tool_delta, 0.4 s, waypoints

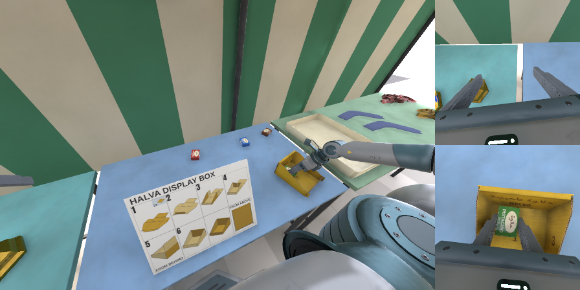R 396 643 496, -35 90 25, 79 14 60, 50. L -603 355 202, -36 76 54, 83 0 55, 128. Base. Head -27 42. Camera 668, 0 67 74, 100 0 0

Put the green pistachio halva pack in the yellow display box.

R500500501500500500515 L500500500500500500500 B500500500
